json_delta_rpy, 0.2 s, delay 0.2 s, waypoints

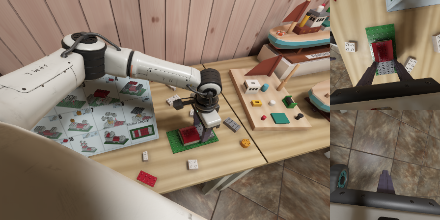R 73 -423 333, 19 -27 -94, -5 -96 26, 0. L 479 37 773, 7 -8 -99, 75 67 0, 62. Base. Head 25 52. Camera 138 32 1305, 56 26 -79, 42 -91 0

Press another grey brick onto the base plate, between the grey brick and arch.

{"right": {"position": {"x": 0.5, "y": 0.6, "z": 0.3}}, "left": {"position": {"x": 0.8, "y": -0.3, "z": -14.6}, "rotation": {"roll": 0.0, "pitch": -0.1, "yaw": 0.0}, "grip": 0.41}, "base": {"forward": 0.0, "left": 0.0, "turn_left": 0.1}, "head": {"pan": -0.5, "tilt": -0.1}}
